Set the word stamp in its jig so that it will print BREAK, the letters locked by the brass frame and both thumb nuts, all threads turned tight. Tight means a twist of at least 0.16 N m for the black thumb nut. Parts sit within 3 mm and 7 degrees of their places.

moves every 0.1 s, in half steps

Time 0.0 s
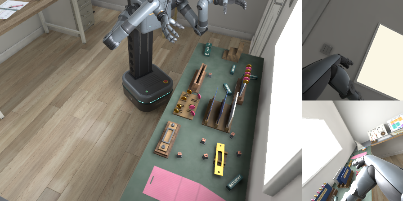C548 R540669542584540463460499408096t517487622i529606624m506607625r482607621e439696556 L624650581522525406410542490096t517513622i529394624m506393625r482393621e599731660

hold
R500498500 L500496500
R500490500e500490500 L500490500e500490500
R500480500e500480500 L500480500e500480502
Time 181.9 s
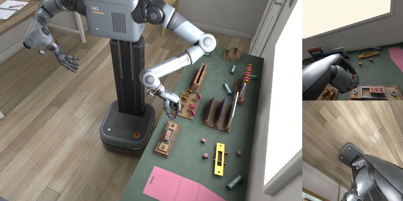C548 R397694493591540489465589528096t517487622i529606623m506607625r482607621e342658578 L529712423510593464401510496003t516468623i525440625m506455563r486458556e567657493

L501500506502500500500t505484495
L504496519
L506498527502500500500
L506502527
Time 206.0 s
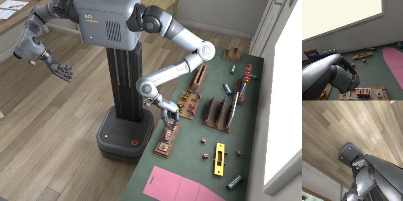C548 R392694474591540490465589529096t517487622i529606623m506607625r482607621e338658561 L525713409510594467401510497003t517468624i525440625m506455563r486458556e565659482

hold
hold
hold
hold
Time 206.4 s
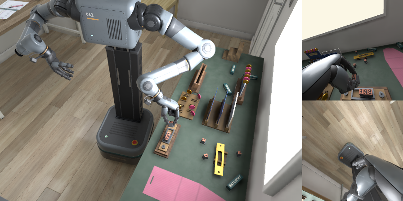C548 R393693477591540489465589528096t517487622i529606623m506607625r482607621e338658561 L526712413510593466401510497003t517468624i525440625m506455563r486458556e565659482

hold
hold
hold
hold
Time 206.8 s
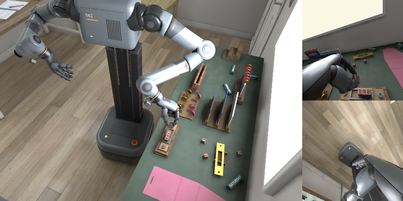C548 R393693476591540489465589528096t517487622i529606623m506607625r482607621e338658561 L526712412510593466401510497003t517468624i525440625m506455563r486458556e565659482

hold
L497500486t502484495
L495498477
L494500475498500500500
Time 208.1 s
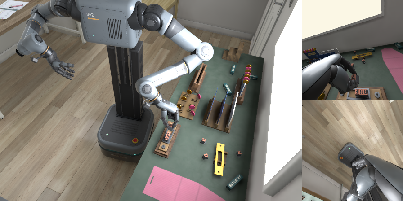C548 R394694481591540490465589529096t517487622i529606623m506607625r482607621e340658567 L526713411510593465401510497003t516468623i525441625m506455563r486458556e564661485

B464500500
B476500500
hold
hold
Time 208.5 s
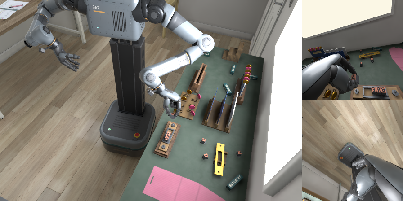C548 R397693495591540489464589528096t517487622i529606623m506607625r482607621e342658578 L529712425510593464400509497003t516468623i525441625m506455563r486458556e566661496

hold
hold
hold
hold
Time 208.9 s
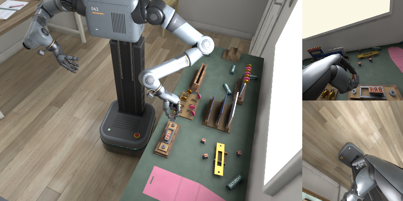C548 R397694493591540489465589528096t517487622i529606623m506607625r482607621e342658578 L528712423510593464400509497003t516468623i525440625m506455563r486458556e566661495

Lt505484495
hold
hold
hold
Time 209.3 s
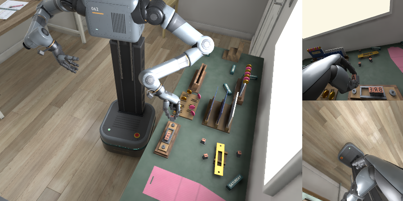C548 R397694493591540489465589529096t517487622i529606623m506607625r482607621e342658578 L528712423510593464400509497003t517468624i525440625m506455563r486458556e566661495

L503496514
L505496523502500500500
L506498525
L507502523
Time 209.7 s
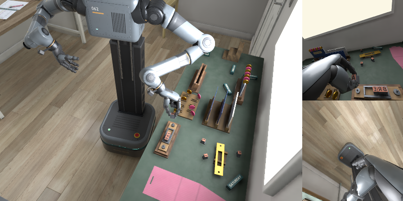C548 R397694493591540489465589528096t517487622i529606623m506607625r482607621e342658578 L529712427510593465400509497003t517468624i525440625m506455563r486458556e568660498

L504502516
hold
hold
hold
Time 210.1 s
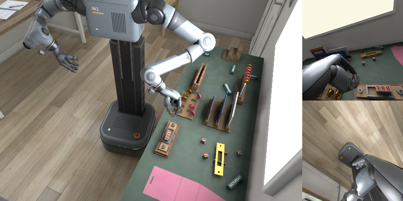C548 R397694493591540489465589528096t517487622i529606623m506607625r482607621e342658578 L530712429510593465401509497003t517468624i525440625m506455563r486458556e568660500

B505500500
B517500500
B531500500
B539500500
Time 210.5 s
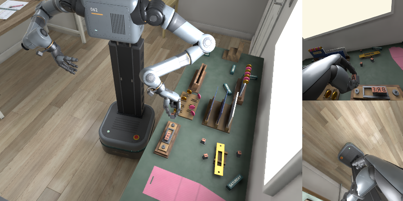C548 R396693488591540489464589528096t517487622i529606623m506607625r482607621e341658571 L528711423510593464400509497003t517468624i525440625m506455563r486458556e567660493

B536500500
B523500500
hold
hold
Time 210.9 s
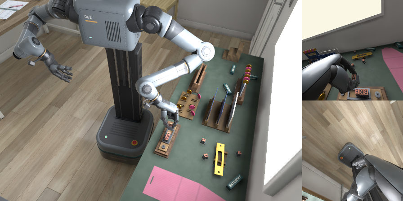C548 R392694474591540490465589529096t517487622i529606623m506607625r482607621e338658560 L525713410510593466401510497003t517468624i525440625m506455563r486458556e564660482

hold
hold
hold
hold
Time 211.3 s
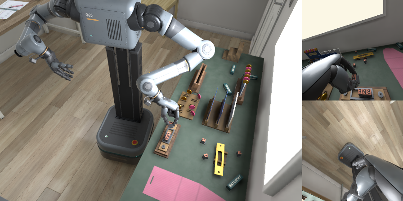C548 R393694476591540489465589529096t517487622i529606623m506607625r482607621e338658561 L526712412510593465401509497003t517468624i525440625m506455563r486458556e564660483

hold
hold
hold
hold
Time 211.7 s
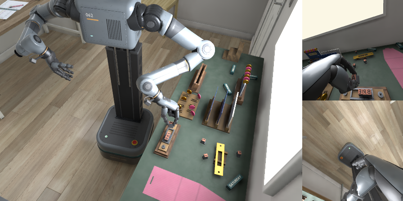C548 R393693477591540489465589528096t517487622i529606623m506607625r482607621e338658561 L526712412510593465401509497003t517468624i525440625m506455563r486458556e564660483

L497500486
L495496477
L494498475
L495502477498500500500
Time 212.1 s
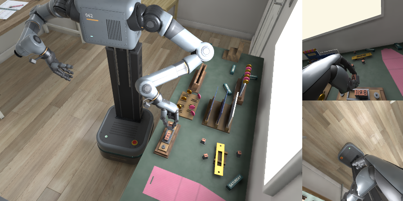C548 R393694476591540489465589528096t517487622i529606623m506607625r482607621e338658561 L525712408510593465401510497003t517468624i525440625m506455563r486458556e563661480

L496504484t503484495
hold
hold
hold
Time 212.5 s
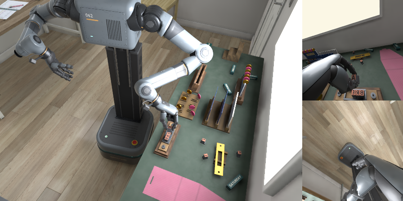C548 R393694476591540489465589529096t517487622i529606623m506607625r482607621e338658561 L524712406510593464400509497003t516468623i525440625m506455563r486458556e562662479

B496500500
B483500500
B468500500
B461500500
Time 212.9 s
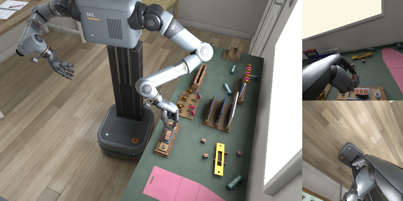C548 R394694482591540490465589529096t517487622i529606623m506607625r482607621e340658568 L526713411510593465401509497003t516468623i525440625m506455563r486458556e564662486

B464500500
B477500500
hold
hold
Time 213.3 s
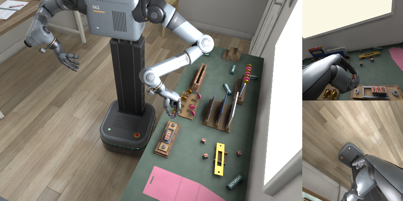C548 R397693495591540489464589528096t517487622i529606623m506607625r482607621e342658578 L529712425510593464400509497003t516468623i525440625m506455563r486458556e566662496

hold
hold
L502494510
hold
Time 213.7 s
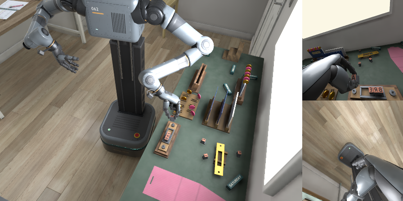C548 R397693493591540489465589528096t517487622i529606623m506607625r482607621e342658578 L528712423510593464400509496003t516468623i525440625m506455563r486458556e566662496

hold
hold
hold
hold
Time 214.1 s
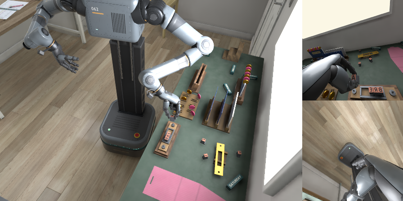C548 R397694493591540489465589529096t517487622i529606623m506607625r482607621e342658578 L528712422510593465400509497003t516468623i525440625m506455563r486458556e566662496

L503496514
L505496523502500500500
L506500525
L506502525
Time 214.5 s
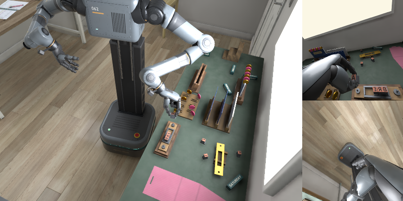C548 R397694493591540489465589528096t517487622i529606623m506607625r482607621e342658578 L529712427510593465401509497003t516468623i525440625m506455563r486458556e567661498

L504502516
hold
hold
L500500500
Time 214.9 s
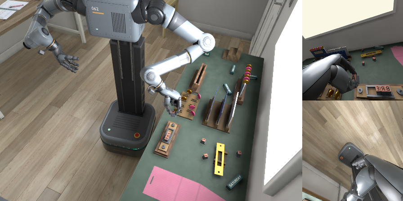C548 R397694493591540489465589528096t517487622i529606623m506607625r482607621e342658578 L530712429510593465400509497003t516468623i525440625m506455563r486458556e568660500

B501500500
B510500500
B524500500
B536500500
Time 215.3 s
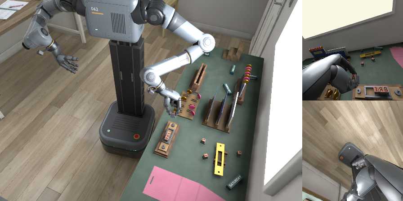C548 R396693490591540489464589528096t517487622i529606623m506607625r482607621e341658573 L529711425510593465400509497003t516468623i525440625m506455563r486458556e567660495

B539500500
B531500500
B515500500
hold
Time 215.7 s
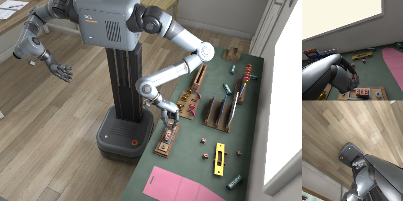C548 R392694474591540490465589529096t517487622i529606623m506607625r482607621e338658560 L525713409510594466401510497003t516468623i525440625m506455563r486458556e564660482

L504492518498500498500
hold
hold
hold
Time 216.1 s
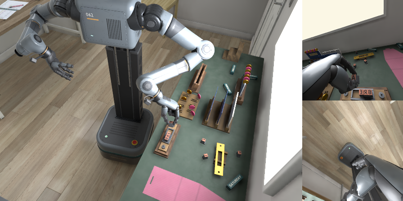C548 R393694477591540489465589528096t517487622i529606623m506607625r482607621e338658561 L526712412511593465401510497003t516468623i525440625m506455563r486458556e564660483

hold
hold
hold
hold
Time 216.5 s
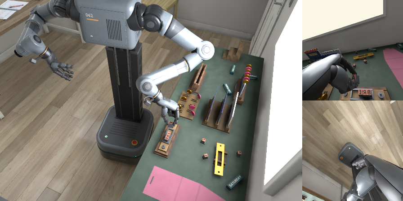C548 R393693477591540489465589528096t517487622i529606623m506607625r482607621e338658561 L526712412511593465401510497003t516468623i525440625m506455563r486458556e564660483

L501500506504500501500
L504498518507500503500
L509498537502500500500e506502536
L512498551499500496500e502514553
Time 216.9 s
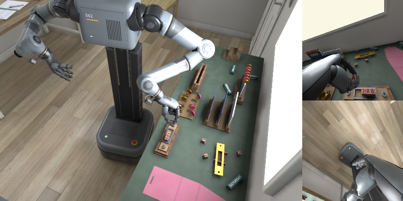C548 R393694476591540489465589529096t517487622i529606623m506607625r482607621e338658561 L527712416510594468401510497003t516468623i525440625m506455563r486458556e565660487

L512500542e497516548
L508504527502498498500e499510531
L503504512e499506513
hold
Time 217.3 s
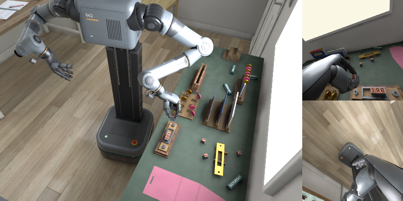C548 R393694476591540489465589528096t517487622i529606623m506607625r482607621e338658561 L528712423512594468401511496003t516468623i525440625m506455563r486458556e565662494

L500500500
hold
B501500500
B510500500
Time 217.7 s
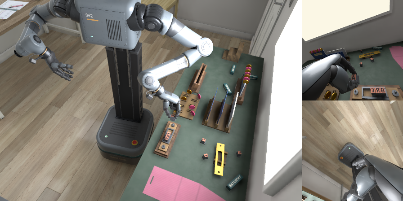C548 R393694476591540489465589528096t517487622i529606623m506607625r482607621e338658561 L528712423512594468401512496003t516468623i525440625m506455563r486458556e565662494

B524500500
B536500500
B539500500
B531500500
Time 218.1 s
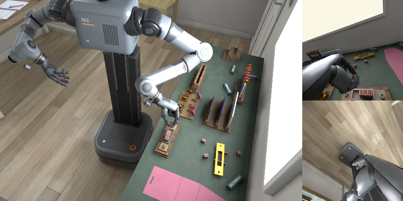C548 R390694462591540489465589529096t517487622i529606623m506607625r482607621e335658547 L525712409512594468401512496003t516468623i525440625m506455563r486458556e562662481

B516500500
hold
hold
hold
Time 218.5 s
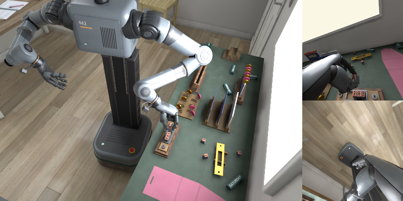C548 R389693460591540489465589528096t517487622i529606623m506607625r482607621e334658543 L525712406512594468401512496003t516468623i525440625m506455563r486458556e561663477

hold
hold
hold
hold
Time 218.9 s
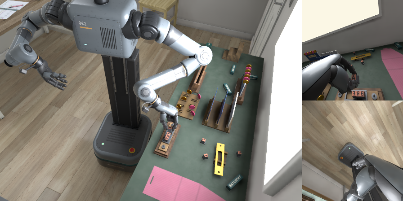C548 R389694458591540489465589529096t517487622i529606623m506607625r482607621e334658543 L524712405512594468401512496003t516468623i525440625m506455563r486458556e561662477

L486496503500504500500
L473496500500510502500e499494480
L467500497500512500500e502490475
L469502497500512500500e499496476
